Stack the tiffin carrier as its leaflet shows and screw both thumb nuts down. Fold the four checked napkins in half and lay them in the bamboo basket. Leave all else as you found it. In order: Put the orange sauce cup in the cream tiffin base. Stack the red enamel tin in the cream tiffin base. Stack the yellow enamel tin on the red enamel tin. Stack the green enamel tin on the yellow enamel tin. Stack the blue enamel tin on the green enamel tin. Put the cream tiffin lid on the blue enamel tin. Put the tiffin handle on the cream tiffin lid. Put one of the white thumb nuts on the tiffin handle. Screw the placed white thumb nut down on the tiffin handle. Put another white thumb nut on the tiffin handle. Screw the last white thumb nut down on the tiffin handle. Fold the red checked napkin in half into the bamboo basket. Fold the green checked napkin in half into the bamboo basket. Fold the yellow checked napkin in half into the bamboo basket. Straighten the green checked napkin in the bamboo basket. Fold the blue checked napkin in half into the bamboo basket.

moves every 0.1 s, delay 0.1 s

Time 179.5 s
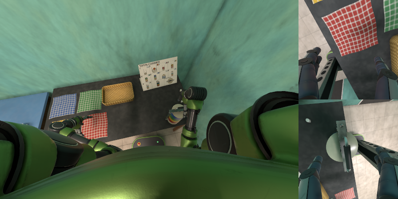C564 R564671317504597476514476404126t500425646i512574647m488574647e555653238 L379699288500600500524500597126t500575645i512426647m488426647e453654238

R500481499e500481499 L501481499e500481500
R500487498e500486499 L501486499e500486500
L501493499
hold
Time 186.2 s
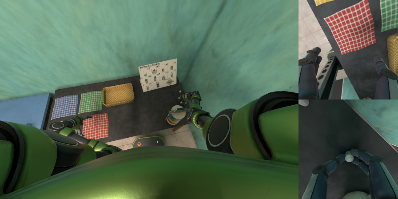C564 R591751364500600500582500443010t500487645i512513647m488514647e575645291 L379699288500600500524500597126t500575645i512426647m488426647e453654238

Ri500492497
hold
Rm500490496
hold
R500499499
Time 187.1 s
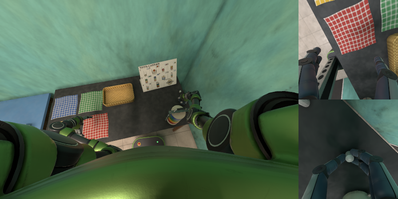C564 R591750364500600500582500443009t500487645i512513647m488513647e574646289 L379699288500600500524500597126t500575645i512426647m488426647e453654238

R500476499
R500471499
R500466498
R500461499
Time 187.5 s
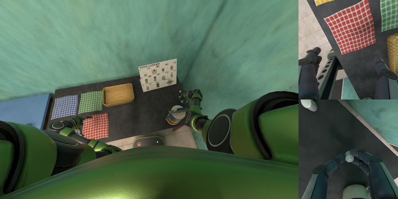C564 R591742364500600500582500443009t500487645i512513647m488513647e571648283 L379699288500600500524500597126t500575645i512426647m488426647e453654238

R500456497500501500500
R499452495500502500500
R499448493500505500500
R499445490500507500500
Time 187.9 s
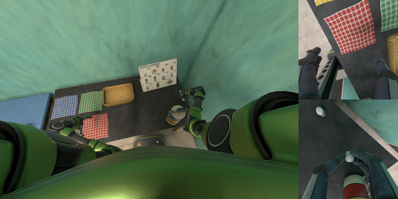C564 R591728363500600500581500442009t500487645i512513647m488513647e568651276 L379699288500600500524500597126t500575645i512426647m488426647e453654238

R498444488499509500500
R498444487499509501500
R498444487500509501500
R499444487500509500500
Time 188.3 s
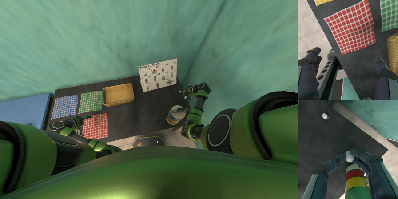C564 R591710360500600500576500434009t500487645i512513647m488513647e565653270 L379699288500600500524500597126t500575645i512426647m488426647e453654238

R498444486500510500500
R497447483499510500500
R494452477499512500500
R492458469499514500500
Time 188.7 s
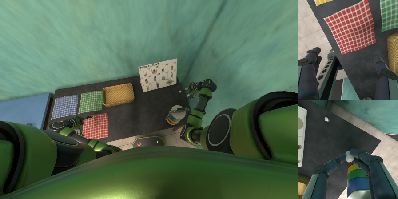C564 R590692355500600500568500427009t500487645i512513647m488513647e563653266 L379699288500600500524500597126t500575645i512426647m488426647e453654238

R489464461500516500500
R487468456500517501500
R486473453500517501500
R486477453500516500500
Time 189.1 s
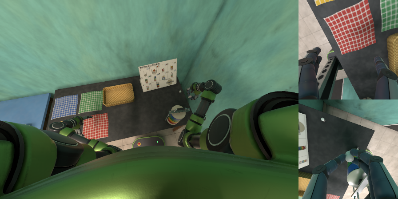C564 R586680343500600500554500416009t500487645i512513647m488513647e557654255 L379699288500600500524500597126t500575645i512426647m488426647e453654238

R488483455499513500500
R490489458499510500500
R493495462499507500500
R495499466500506500500
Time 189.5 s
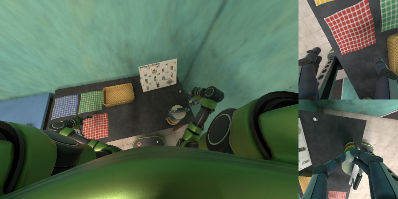C564 R583675329500600500541500409009t500487645i512513647m488513647e551654243 L379699288500600500524500597126t500575645i512426647m488426647e453654238

R496504474
R497508482
R499510490499501500500
R500510496
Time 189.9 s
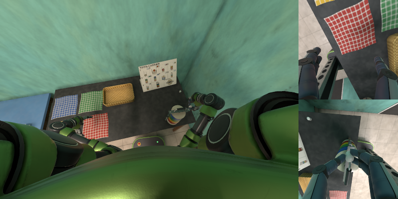C564 R581676321500600500537500407009t500487645i512513647m488513647e546652236 L379699289500600500524500597126t500575645i512426647m488426647e453654239

R501508498
hold
hold
hold
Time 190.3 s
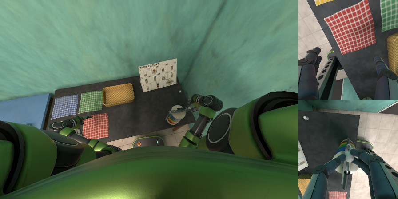C564 R581679320500600499537499407009t500487645i512513647m488513647e545652235 L379699288500600500524500597126t500575645i512426647m488426647e453654238

R500499499
hold
R500500500499500500500
R500500501496500501500
R500501501495500501500
R501502501
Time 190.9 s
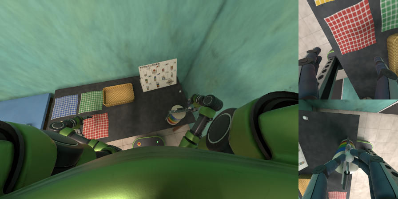C564 R581679321500600497536498407009t500487645i512513647m488513647e547653237 L379699288500600500524500597126t500575645i512426647m488426647e453654239

R501503500
R501503499t500509497
R500502499
R500502499
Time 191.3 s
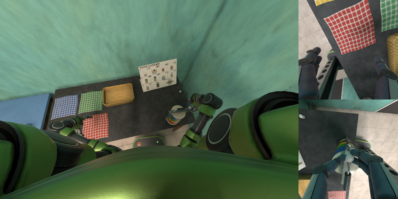C564 R581680321499600495537495407009t500487645i512513647m488513647e547653237 L379699288500600500524500597126t500575645i512426647m488426647e453654238

R500502499
R500503499
R500503499
R501503499
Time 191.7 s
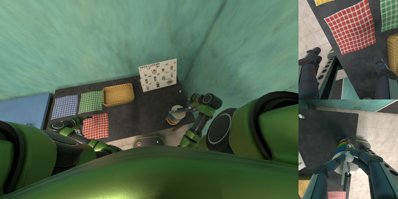C564 R581681321499600495536495407009t500487645i512513647m488513647e547653237 L379699288500600500524500597126t500575645i512426647m488426647e453654238

R501503499
hold
R500503499
R500503499
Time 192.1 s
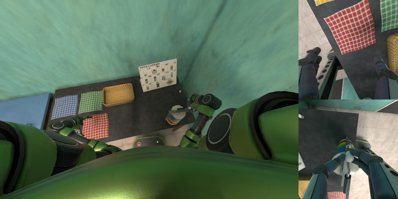C564 R581681321499600495537495407009t500487645i512513647m488513647e547653237 L379699288500600500524500597126t500575645i512426647m488426647e453654238

R500503499
R500503499
hold
R500503499
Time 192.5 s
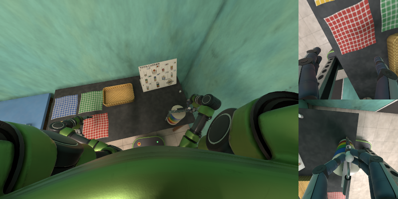C564 R581683321499600495537495407009t500487645i512513647m488513647e547652236 L379699288500600500524500597126t500575645i512426647m488426647e453654238

hold
hold
hold
hold
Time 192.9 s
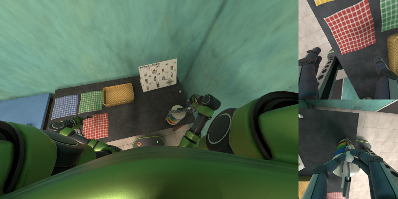C564 R581683321499600495537495407009t500487645i512513647m488513647e547652236 L379699288500600500524500597126t500575645i512426647m488426647e453654238

R501500499
R501501499
hold
R501501499
R501501499
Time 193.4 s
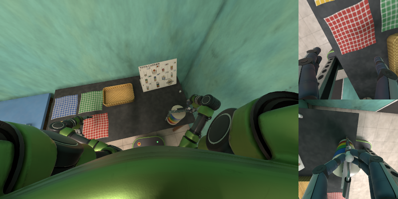C564 R581684321499600495537495407009t500487645i512513647m488513647e547652236 L379699288500600500524500597126t500575645i512426647m488426647e453654238

hold
R500502499
hold
R500503499
R501500499
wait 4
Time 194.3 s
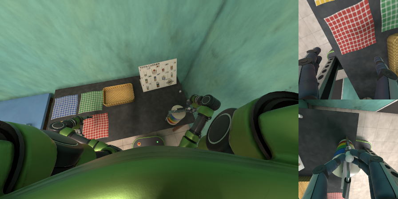C564 R581684321499600495537495407011t500486646i512513647m488514647e547652236 L379699288500600500524500597126t500575645i512426647m488426647e454654238

hold
Rt500510496m500492497
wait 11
Rt500505498i500496499m500496499
Rt500501500i500499500m500499500
Rt500499500i500501500m500501500
Rt500497500i500503500m500503500
hold
hold
hold
Rt500499500i500501500
R500499499
Rt500499500
hold
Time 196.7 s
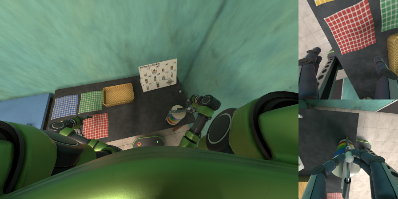C564 R581684321499600495537495407017t500482645i512516647m488516647e546652236 L379699288500600500524500597126t500575645i512426647m488426647e453654238

hold
R500500499500494500500
R500500499500482501500
R501500499500470502500
R501500500501469502500
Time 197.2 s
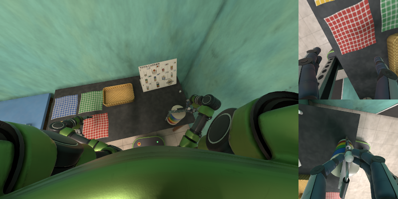C564 R581684320500600494551495414017t500482645i512516647m488516647e547653238 L379699288500600500524500597126t500575645i512426647m488426647e454654239

R501499500501478502500
hold
R500499500
hold
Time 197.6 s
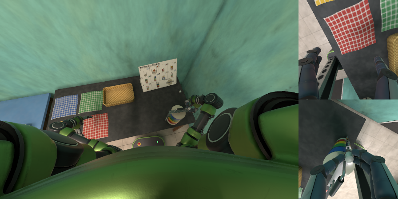C564 R581684320499600495566497425017t500482645i512516647m488517647e549653241 L379699288500600500524500597126t500575645i512426647m488426647e453654238

hold
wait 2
Rt500505500i500495500
hold
Rt500505500i500495500
